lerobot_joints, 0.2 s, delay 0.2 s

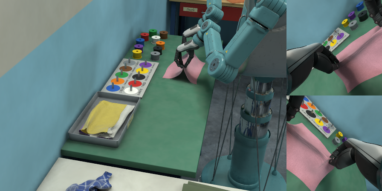R joints 77 49 -122 133 11 -78 109, 353 -198 75, 1 -3 -100, 100 -5 1, 0, tips 15 38 123, 20 53 125, 4 50 125. L joints 32 12 -71 112 -5 -97 68, 362 -9 75, 1 1 -100, -100 5 -1, 0, tips 16 -39 123, 21 -53 126, 4 -54 124. Torso joints 390. Base. Camera 255 1777 917, 14 -86 -49, -98 -18 2
{"right_j1.pos": 77.2, "right_j2.pos": 49.5, "right_j3.pos": -122.0, "right_j4.pos": 132.6, "right_j5.pos": 11.1, "right_j6.pos": -77.9, "right_j7.pos": 109.1, "right_grip.pos": 0, "right_thumb_x.pos": 15.4, "right_thumb_y.pos": 38.2, "right_thumb_z.pos": 123.2, "right_index_x.pos": 20.3, "right_index_y.pos": 52.5, "right_index_z.pos": 125.2, "right_middle_x.pos": 3.5, "right_middle_y.pos": 49.9, "right_middle_z.pos": 124.5, "left_j1.pos": 31.6, "left_j2.pos": 11.8, "left_j3.pos": -71.4, "left_j4.pos": 112.1, "left_j5.pos": -5.3, "left_j6.pos": -96.6, "left_j7.pos": 68.5, "left_grip.pos": 0, "left_thumb_x.pos": 15.7, "left_thumb_y.pos": -39.1, "left_thumb_z.pos": 123.0, "left_index_x.pos": 20.7, "left_index_y.pos": -53.4, "left_index_z.pos": 125.7, "left_middle_x.pos": 4.4, "left_middle_y.pos": -53.6, "left_middle_z.pos": 123.7, "t1.pos": 389.8, "forward.pos": 0.0, "left.pos": 0.0, "turn_left.pos": 0.0}

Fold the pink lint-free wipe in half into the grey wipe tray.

{"right_j1.pos": 81.6, "right_j2.pos": 50.9, "right_j3.pos": -119.7, "right_j4.pos": 135.8, "right_j5.pos": 16.5, "right_j6.pos": -79.6, "right_j7.pos": 106.2, "right_grip.pos": 1, "right_thumb_x.pos": 17.1, "right_thumb_y.pos": 52.2, "right_thumb_z.pos": 118.1, "right_index_x.pos": 20.0, "right_index_y.pos": 42.6, "right_index_z.pos": 120.8, "right_middle_x.pos": 4.1, "right_middle_y.pos": 45.5, "right_middle_z.pos": 122.1, "left_j1.pos": 33.9, "left_j2.pos": 10.7, "left_j3.pos": -69.1, "left_j4.pos": 115.1, "left_j5.pos": -3.4, "left_j6.pos": -100.9, "left_j7.pos": 66.2, "left_grip.pos": 0, "left_thumb_x.pos": 16.6, "left_thumb_y.pos": -51.6, "left_thumb_z.pos": 118.4, "left_index_x.pos": 19.7, "left_index_y.pos": -41.0, "left_index_z.pos": 120.5, "left_middle_x.pos": 4.5, "left_middle_y.pos": -51.0, "left_middle_z.pos": 122.6, "t1.pos": 389.4, "forward.pos": 0.0, "left.pos": 0.2, "turn_left.pos": 0.0}
